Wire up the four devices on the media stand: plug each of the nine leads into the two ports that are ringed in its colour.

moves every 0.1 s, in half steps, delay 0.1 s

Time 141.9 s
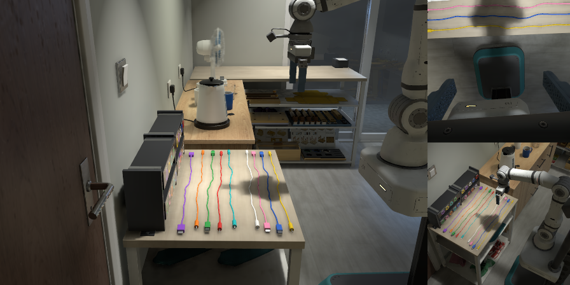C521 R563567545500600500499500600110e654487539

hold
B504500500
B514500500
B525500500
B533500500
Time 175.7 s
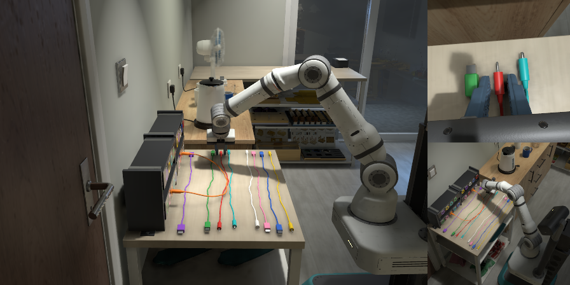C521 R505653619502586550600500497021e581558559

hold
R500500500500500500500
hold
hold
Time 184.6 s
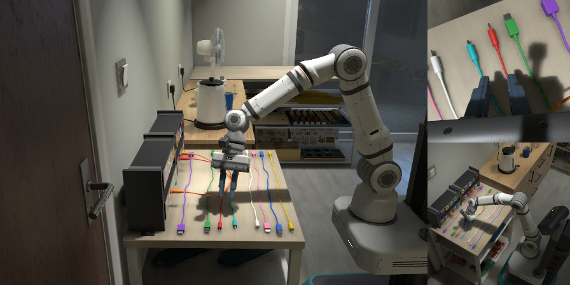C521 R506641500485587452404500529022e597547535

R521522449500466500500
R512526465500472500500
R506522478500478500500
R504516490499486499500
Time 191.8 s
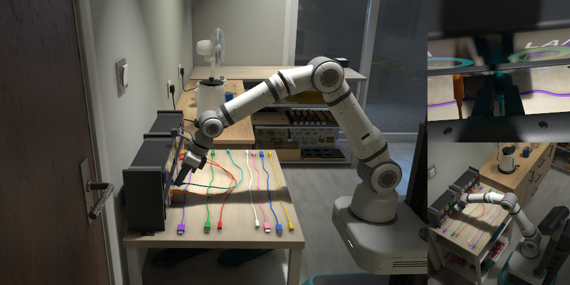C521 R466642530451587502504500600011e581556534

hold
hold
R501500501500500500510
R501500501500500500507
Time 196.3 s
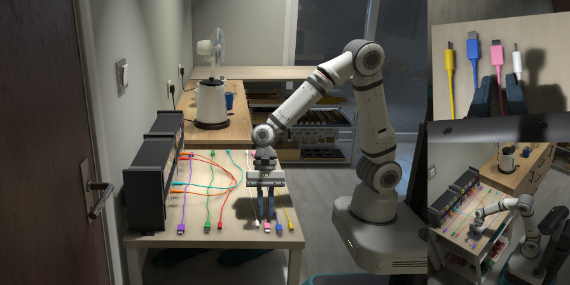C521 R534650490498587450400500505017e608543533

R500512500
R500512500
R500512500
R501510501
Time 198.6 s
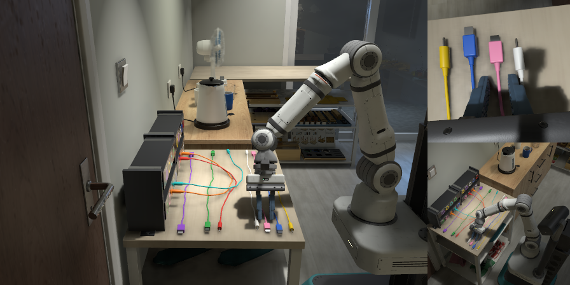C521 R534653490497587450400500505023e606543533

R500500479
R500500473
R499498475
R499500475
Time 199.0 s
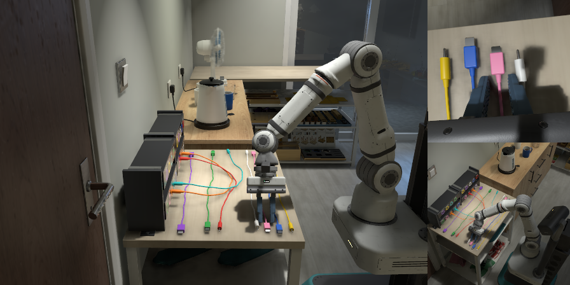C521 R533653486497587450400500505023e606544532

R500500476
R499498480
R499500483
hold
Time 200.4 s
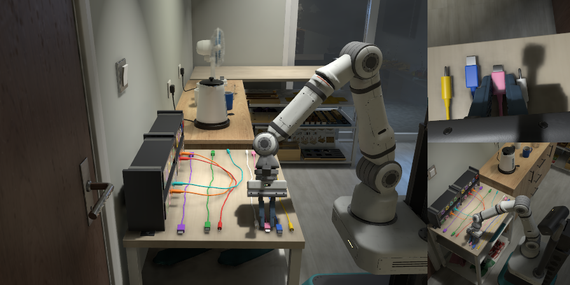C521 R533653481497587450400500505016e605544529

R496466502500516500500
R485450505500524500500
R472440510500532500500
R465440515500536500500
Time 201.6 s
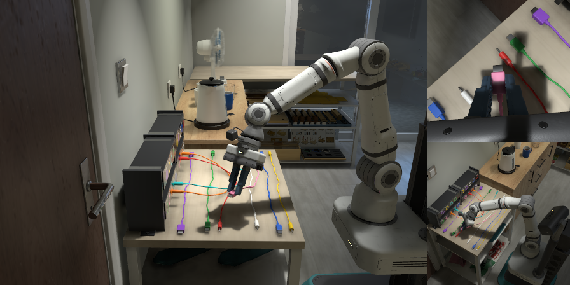C521 R508631491467587463425500567016e611542532

R433506520501536501500
R434510519501536501500
R433512518500536500500
R432516519500536500500
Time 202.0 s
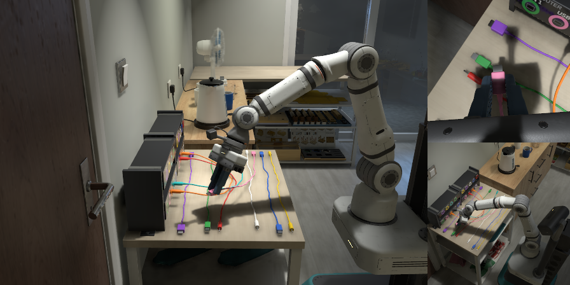C521 R493632496458587473446500584016e603545531

R432518519500534500500
R436516517500534503500
R441516517500536503500
R453518514500536500500
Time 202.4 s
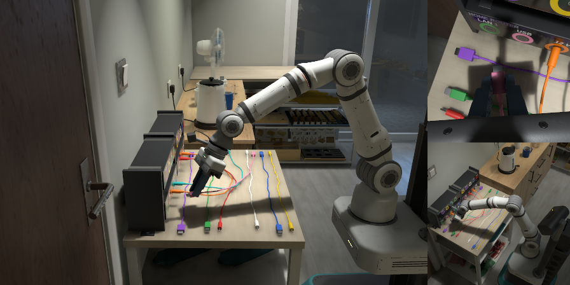C521 R479636500453587484469500595016e592549528

R462520512500536500500
R472520510500534500500
R479518508500528503500
R483514507500522500500
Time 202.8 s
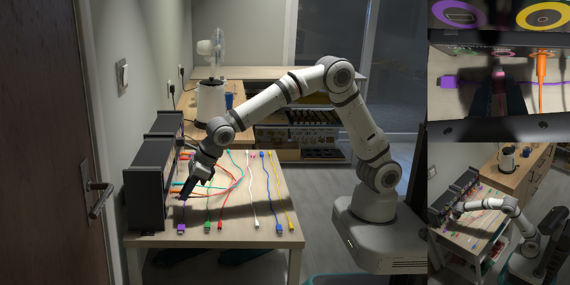C521 R472640503450587497494500600016e585554525

R489508503500516500500
R493504502
hold
R501500501500502500500
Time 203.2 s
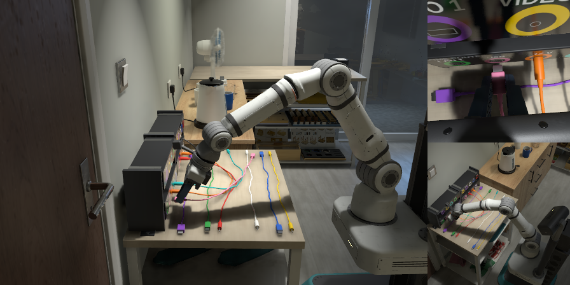C521 R469642503450587502504500600016e582556524

hold
hold
R500498500
R496498499
R492498500499502501500
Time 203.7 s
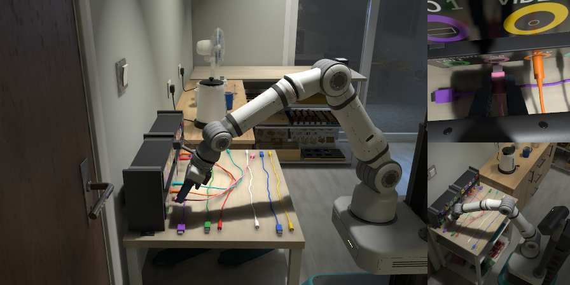C521 R469642504450587502504500600016e582556524

R489500501
R490498499
R492500500
R489502501
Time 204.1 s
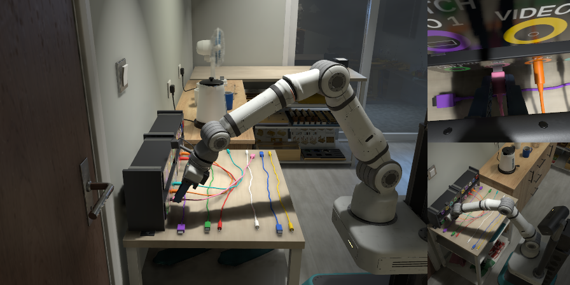C521 R468642504450586502505501600016e581557524

R486502501
R483502501
R480502501
R477502501
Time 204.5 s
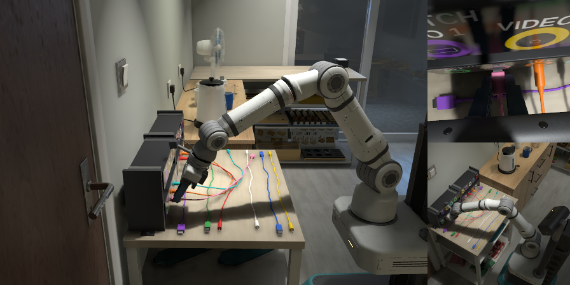C521 R467642504451587502505501600016e580557523

R477502501
R475502501500500506500
hold
R483502501
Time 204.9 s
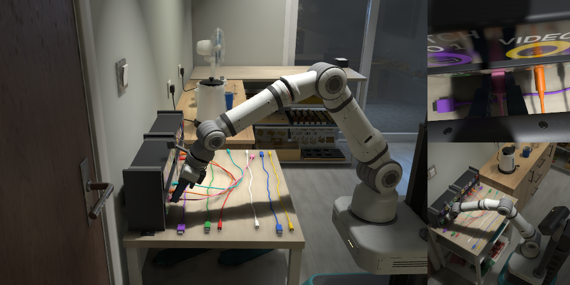C521 R466642504451587502505501600016e579558523

R489502501
R492502500
R497502500
R499502501
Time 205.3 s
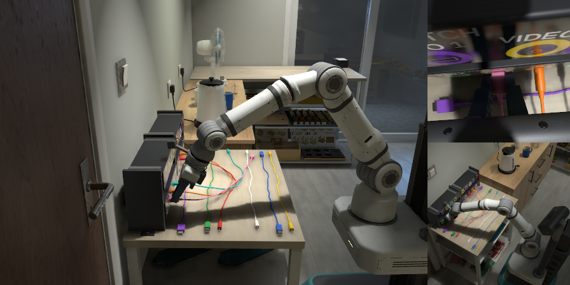C521 R466642504450587502505500600016e579558523

hold
hold
R500502500500502500510
hold
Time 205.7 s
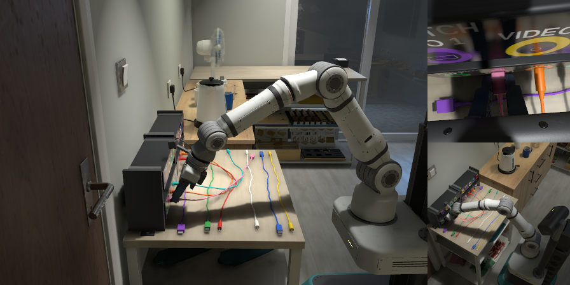C521 R466642504449586502505501600016e580558524

hold
R500498500
R503494500
R507482501501506501500
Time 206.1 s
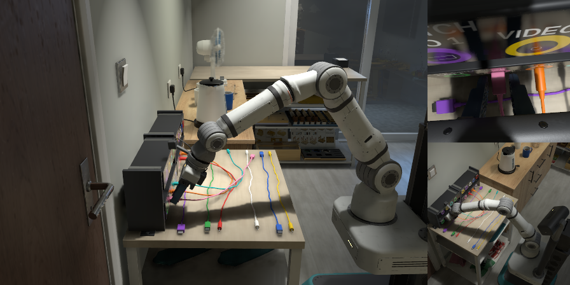C521 R466642504450586502506501600026e580558523

R517472508501514501500
R533470527500524500500
R545476552499532499500
R552490571500536500500
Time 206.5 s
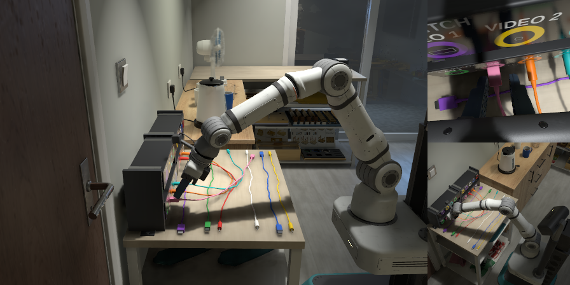C521 R470638506450586508515500599026e584555524

R554502584500538500500
R554506586500538500500
R554506589501538499500
R555508588501538499500
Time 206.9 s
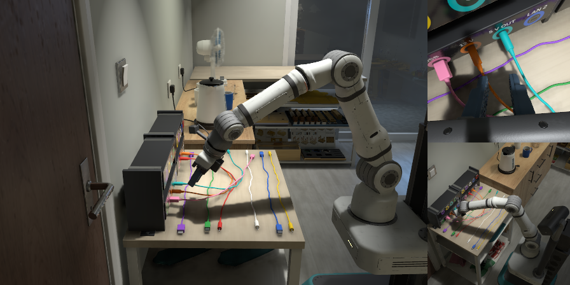C521 R481637523453586520542501591026e592549529

R554508589500538500500
R554506586500538500500
R554506586501538499500
R555506588501540499500
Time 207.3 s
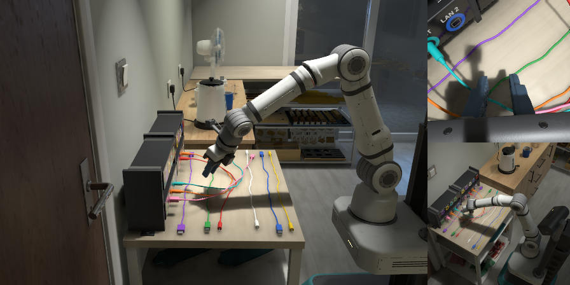C521 R493639542461586532565501576026e599546533

R555504588500540500500
R557506586500538500500
R555506585501538499500
R555504585501538499500
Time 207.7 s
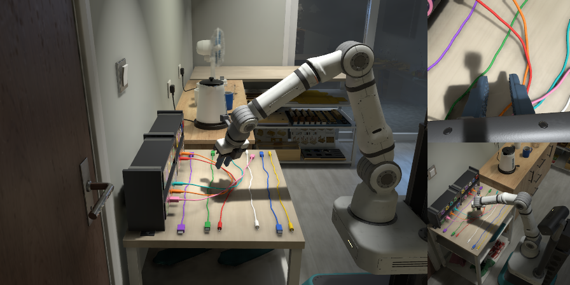C521 R505640560472586542584501554026e603544537

R555506585500538500500
R557504586500538500500
R557504586501538499500
R555504585501538499500
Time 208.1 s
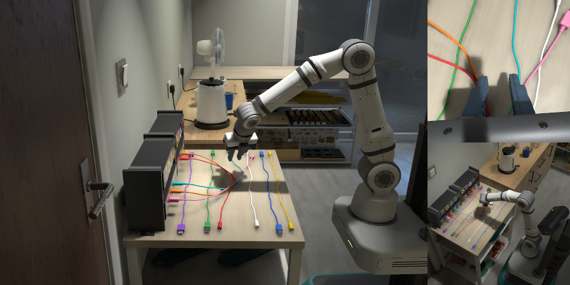C521 R518641579485587548596501528026e606543542

R557504583500538500500
R555504582500538500500
R551508575501538499500
R538518559501536499500
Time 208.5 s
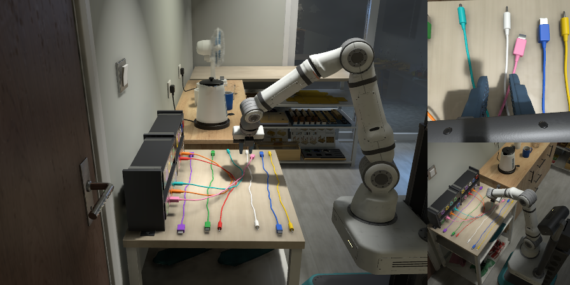C521 R530642597499587550600501500026e607543546

R526524543500530500500
R516524528500524500500
R508518515500518500500
R503510506
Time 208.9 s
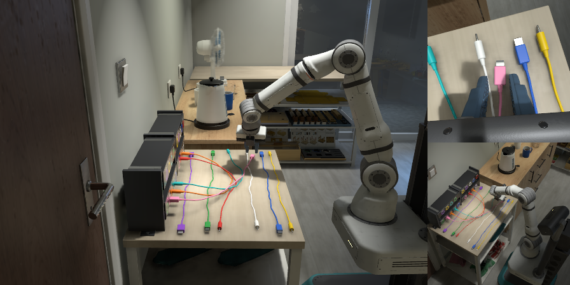C521 R537647607511587548597500477026e603545551

hold
hold
hold
R500500500501500499496
R502500504
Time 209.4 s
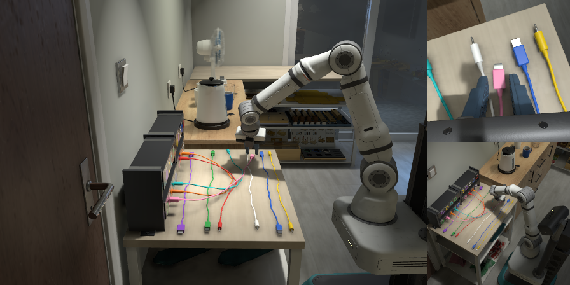C521 R537648608513587548596500473026e602546551

R502502510
R503502511
R502502510500502500500
R503502508
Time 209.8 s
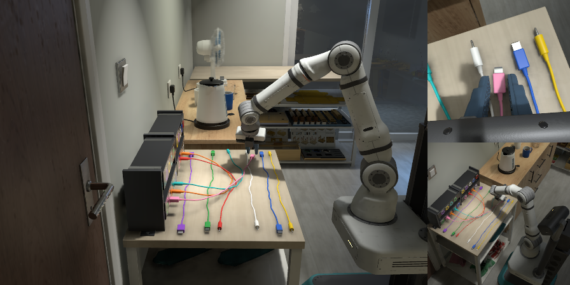C521 R537648609514586548596500473022e601546552

R503504508
R503504508
R503502511
R503502511500502500500
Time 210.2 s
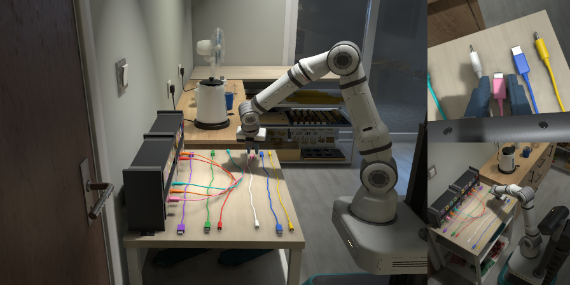C521 R538649611514586548596500472022e601546553

R503502508
R503504508
R503504508
R502506507
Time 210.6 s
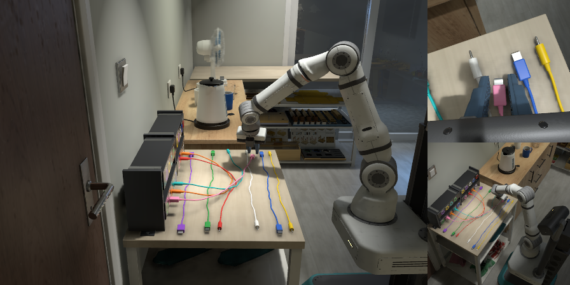C521 R539650613515586548596500471022e601546554

R502508504
R501510501
R500510500
R500510500
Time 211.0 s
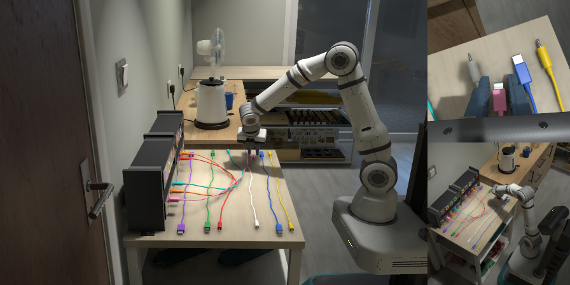C521 R539652614515586548596500471022e600547554

R500510500
R500510500
R500510500
R500500500
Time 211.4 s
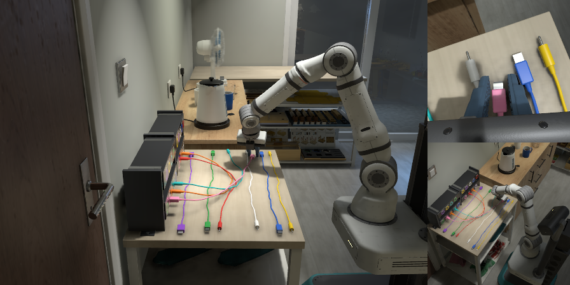C521 R539653614515586548596500471022e599547555

hold
hold
hold
hold
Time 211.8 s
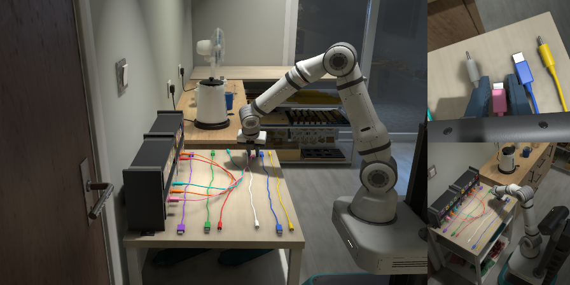C521 R539653614515586548596500471022e599547555

hold
R498500493
R496500486
R495498479
R493498481
R495498485
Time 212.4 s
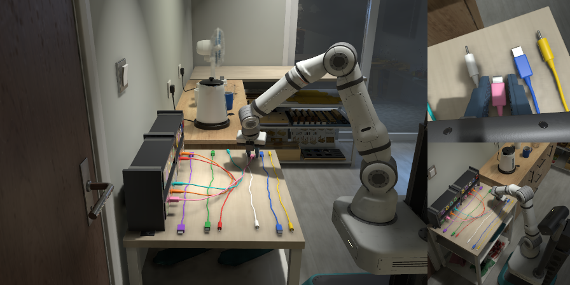C521 R538653612515586548596500471022e599547554

R497500489
hold
hold
hold
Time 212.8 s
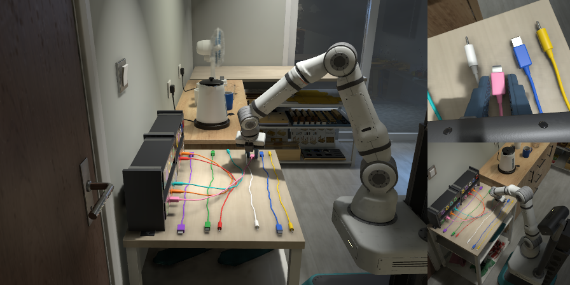C521 R538653609515586548596500471022e599547553

R500500500500500500478
hold
hold
hold
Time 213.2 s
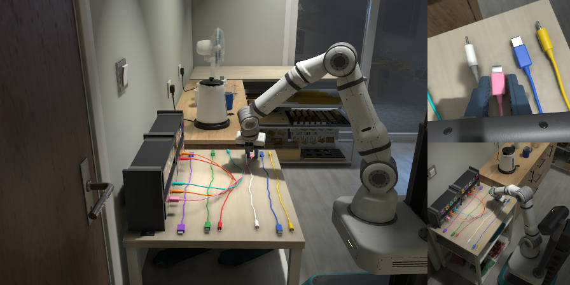C521 R538653609515586548596500471018e598547553

hold
hold
R500490500500496500500
R500476500500488500500
R496458496500478500500
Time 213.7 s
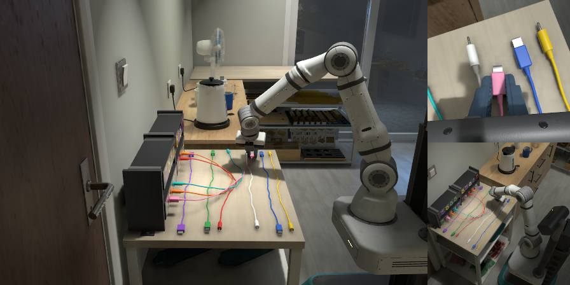C521 R537652609514586549596500473016e599547553

R484442491500470500500
R475432486500464500500
R471430482500462500500
R465436479500462500500
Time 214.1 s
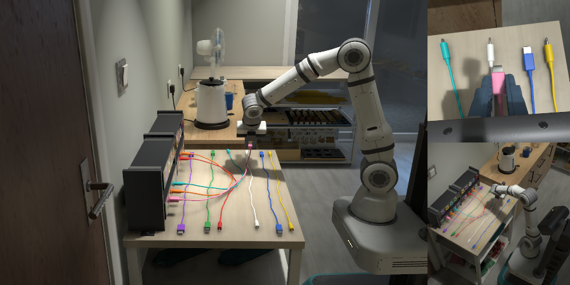C521 R534639607502586550600500496016e607543549

R459444474500462500500
R452452470500462500500
R449458467500462500500
R444468463500462500500
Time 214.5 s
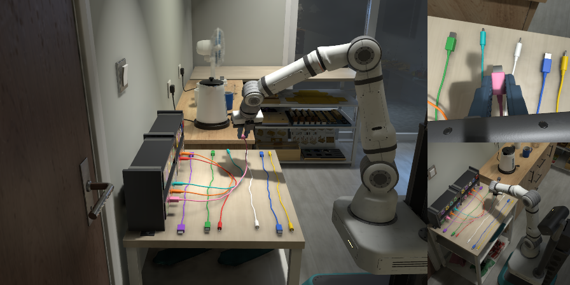C521 R524628601488586549597500525016e613542546

R440478459500462500500
R438490458499462501500
R438500458497462500500
R438506458500462500500
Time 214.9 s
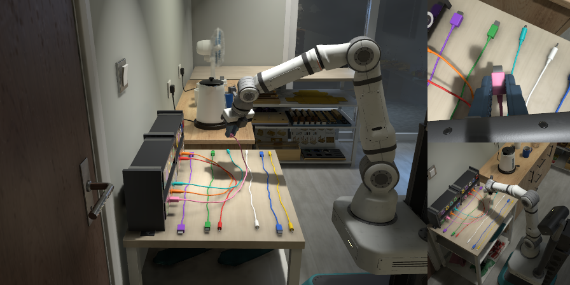C521 R511624592475586543586500551016e612542545

R437514456500462500500
R440520456500462500500
R441524458499462501500
R440526456499462501500
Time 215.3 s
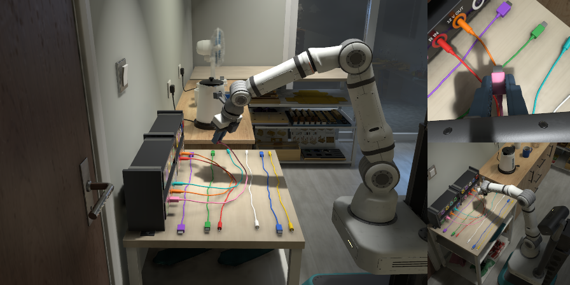C521 R498627583464587535568499573016e606544545

R441530458500462500500
R441530458500462500500
R441528458499462501500
R446528465499462501500
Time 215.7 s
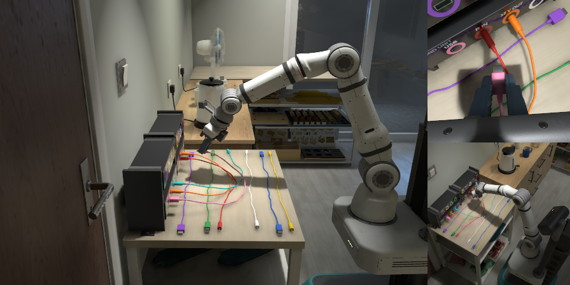C521 R485633574456587523545499589016e597547545

R455528473500462500500
R464526481500464500500
R471522487500466500500
R477518493500470500500
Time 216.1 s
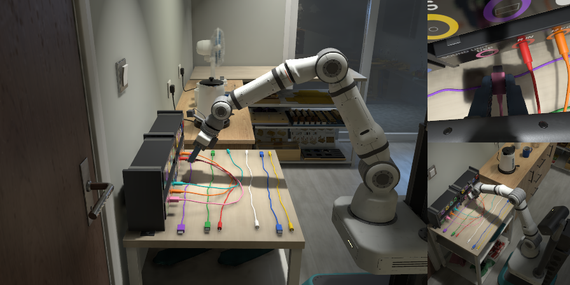C521 R475639569451587510519499598016e589551547

R483514495500478500500
R490510496500486500500
hold
hold
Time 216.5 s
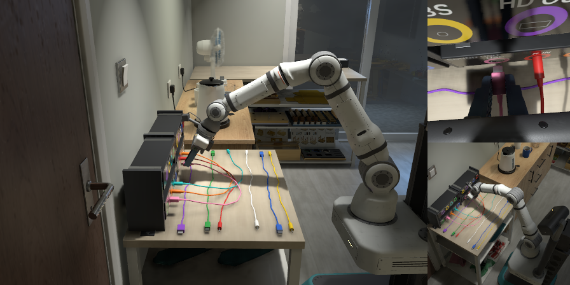C521 R472642568450587503505499600016e585553549

hold
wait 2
R497500500499498501500
R492502500
R490502502
